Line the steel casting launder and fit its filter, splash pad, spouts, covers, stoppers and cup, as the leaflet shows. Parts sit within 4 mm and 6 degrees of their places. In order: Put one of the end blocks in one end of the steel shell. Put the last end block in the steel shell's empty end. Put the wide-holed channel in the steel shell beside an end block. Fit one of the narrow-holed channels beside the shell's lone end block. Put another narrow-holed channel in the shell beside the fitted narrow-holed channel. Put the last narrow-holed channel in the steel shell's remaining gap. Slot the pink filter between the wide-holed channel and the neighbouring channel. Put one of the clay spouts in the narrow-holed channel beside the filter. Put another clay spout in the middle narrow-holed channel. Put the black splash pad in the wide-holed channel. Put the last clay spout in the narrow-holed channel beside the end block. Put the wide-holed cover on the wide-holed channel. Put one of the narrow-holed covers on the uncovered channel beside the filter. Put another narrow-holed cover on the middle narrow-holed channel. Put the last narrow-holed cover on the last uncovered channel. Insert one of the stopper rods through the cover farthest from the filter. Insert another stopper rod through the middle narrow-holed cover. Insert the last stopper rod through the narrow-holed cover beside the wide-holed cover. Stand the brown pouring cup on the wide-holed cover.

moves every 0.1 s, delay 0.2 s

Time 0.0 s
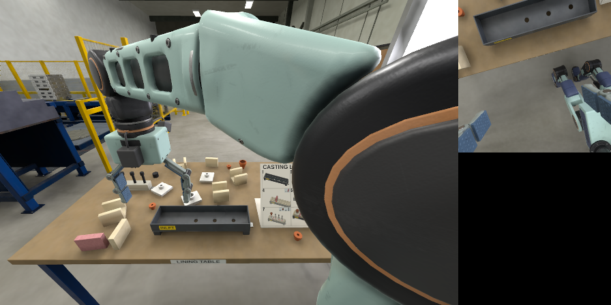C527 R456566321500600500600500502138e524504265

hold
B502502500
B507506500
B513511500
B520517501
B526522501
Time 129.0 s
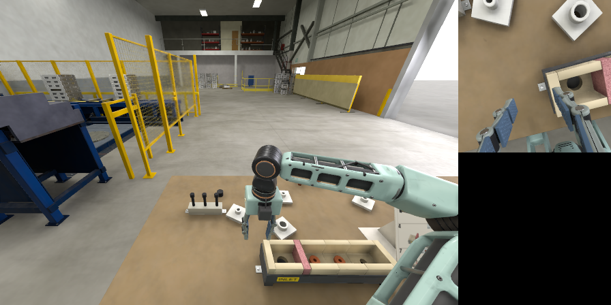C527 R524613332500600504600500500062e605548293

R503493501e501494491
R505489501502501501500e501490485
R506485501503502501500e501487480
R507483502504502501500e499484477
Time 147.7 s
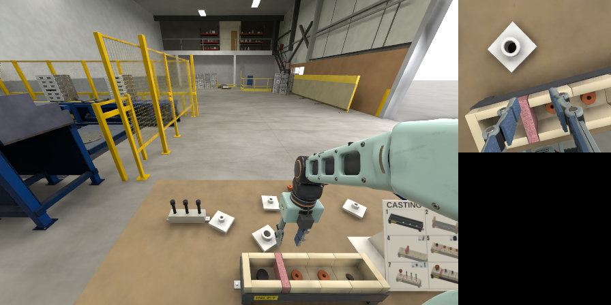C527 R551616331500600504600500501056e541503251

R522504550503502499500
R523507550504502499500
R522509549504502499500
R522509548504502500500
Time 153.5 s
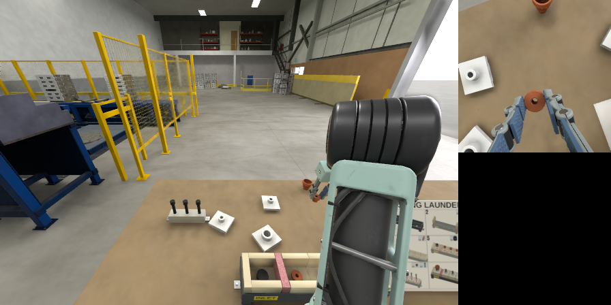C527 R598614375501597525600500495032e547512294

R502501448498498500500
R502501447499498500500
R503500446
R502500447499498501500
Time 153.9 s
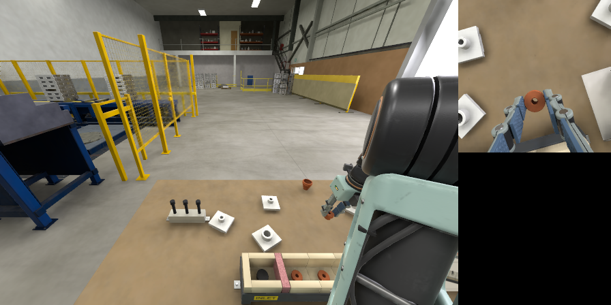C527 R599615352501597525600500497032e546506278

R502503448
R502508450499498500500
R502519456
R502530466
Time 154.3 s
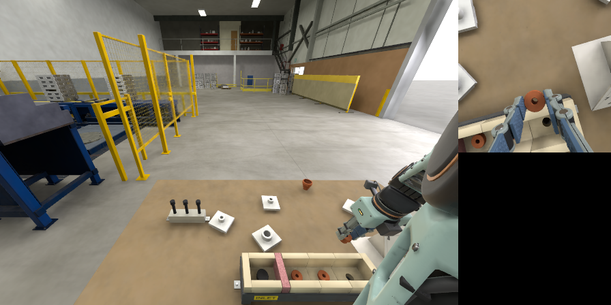C527 R600615329499597525600501500032e543503262

R502533482
R501531494
R500523500499500500500
R500515500
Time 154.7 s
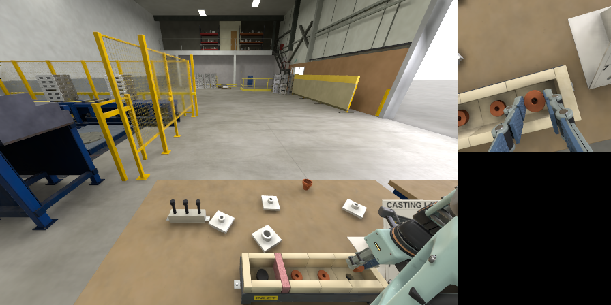C527 R601626315499597525600501501032e544503261

R500507500
hold
hold
hold
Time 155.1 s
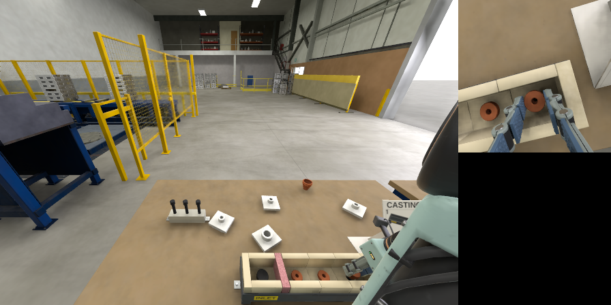C527 R601633314499597524600501501032e547504267

R500501500
R500502499
R499503499
R499503499
R500504499
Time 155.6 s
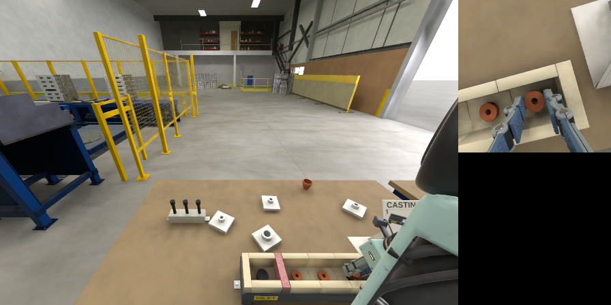C527 R601634314499597524600501501032e547504267

R500504499
R500505500
R500505500
R500505500
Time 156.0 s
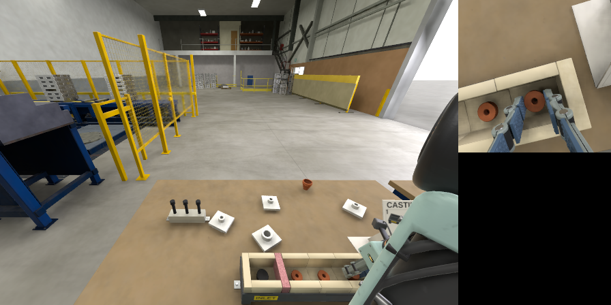C527 R601635314499597524600501501032e547504268

R500504500
R500504500
R500505500
R500505500
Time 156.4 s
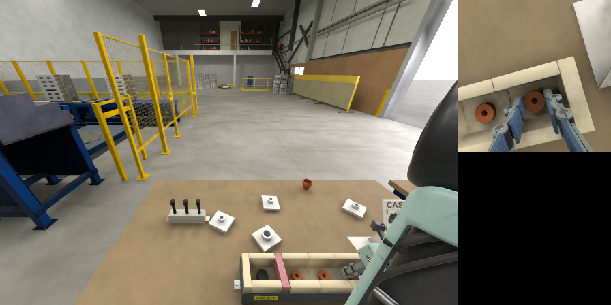C527 R601637314499597524600501501032e548505270

R500505500
R500503500
hold
R500500500
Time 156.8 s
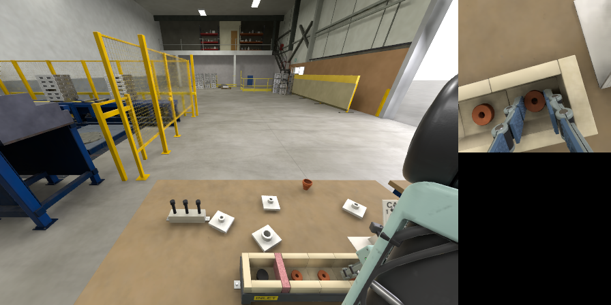C527 R601640314499597524600501501032e550505272

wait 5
R500500500500500500510
R500500500499500499507
hold
R500500500500500500500
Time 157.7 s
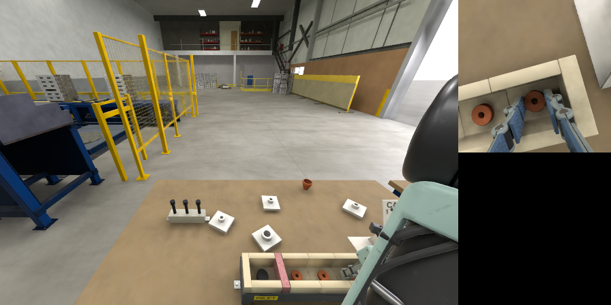C527 R601640314499597524600501501036e550505272

hold
hold
hold
R500487500
R499473500
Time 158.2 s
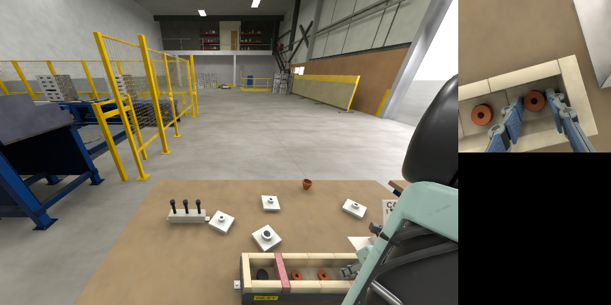C527 R601640314499597524600500501040e549505272

R497459501
R494454504499500500532
R480465514498500501500
R464483525496500501500
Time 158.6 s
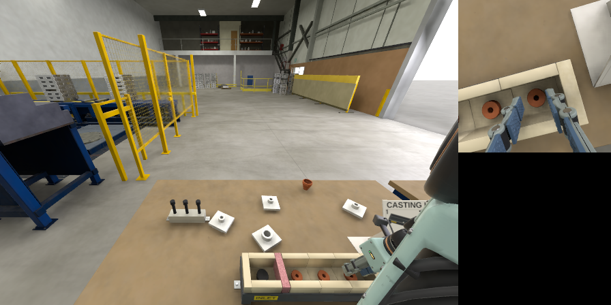C527 R600629314500597524600500501040e544503262

R456495532494500500500
R455499533494500500500
R454501534494500500500
R454501533495500501500
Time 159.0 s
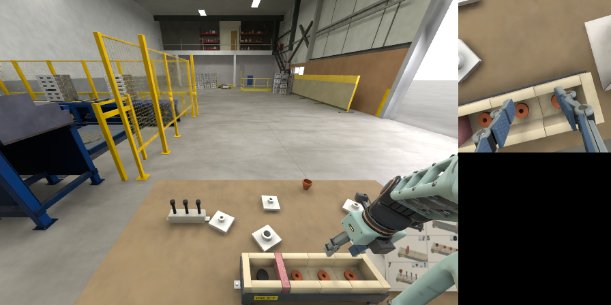C527 R588619323500598518600500501072e540503254

R453501533495499501500
R455501532495500501500
R455501533495500501500
R454501533495500501500
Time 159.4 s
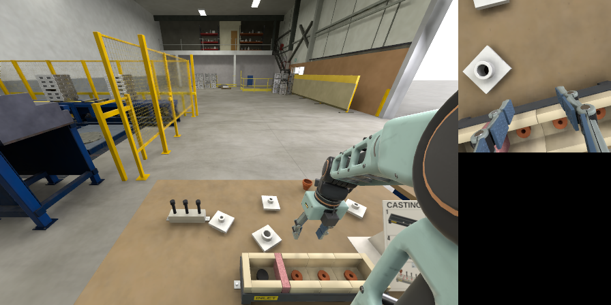C527 R570619336501599511600499501072e539503262

R457507531495500500500
R462516528496500500500
R477532517
R492542506
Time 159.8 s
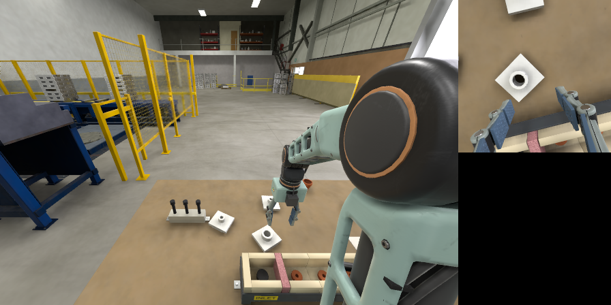C527 R550620350501600502600499501072e537505276

R501537500
R502526499
R501512499
hold
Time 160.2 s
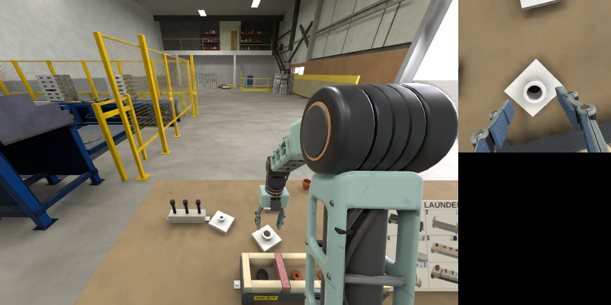C527 R542636356501600499600499501072e535509289

R500500500
hold
R500502500
R500509499
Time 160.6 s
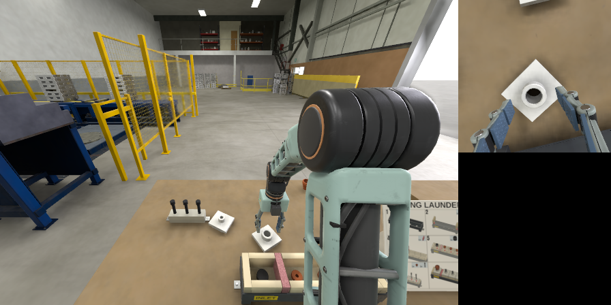C527 R542639355501600500600499501072e536510291

R499517499500500501486
R499520500
R500517500
R500509500
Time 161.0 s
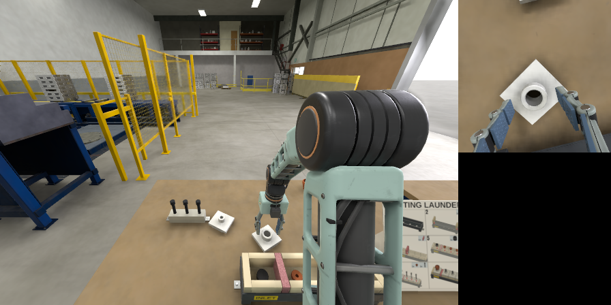C527 R542642355501600500600499501072e536511293

R500503500
hold
R500500499500500500475
hold
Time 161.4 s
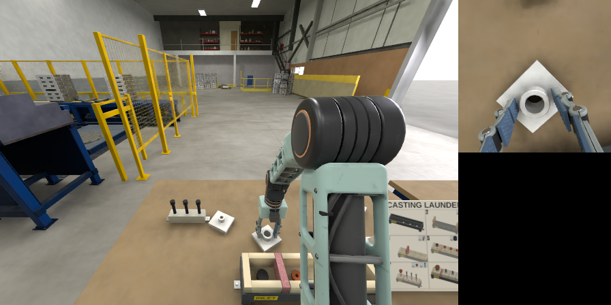C527 R541648355500600500600500501058e536513296

hold
hold
hold
hold
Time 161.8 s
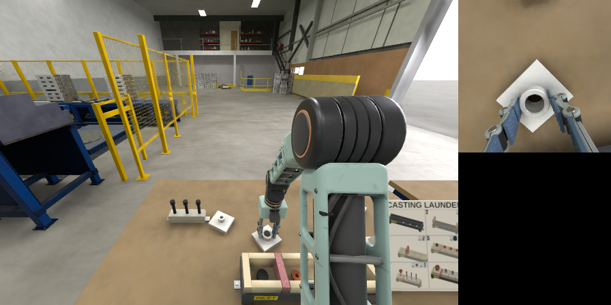C527 R541648355500600500600500501045e536513296

hold
Re493500500
hold
R499497501e491499499
R500487500500498500500e494496491
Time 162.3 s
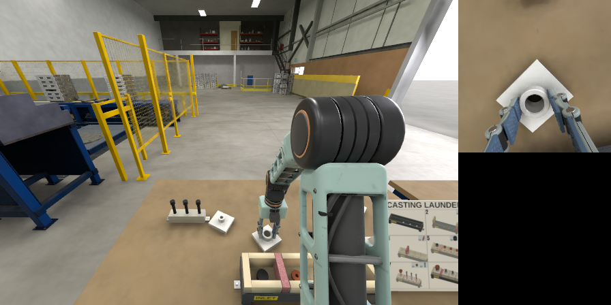C527 R542648355500600500600500501045e535513296

R499477499500495500500
R500469497500490500500
R499466495500485500500
R497466492500482500500
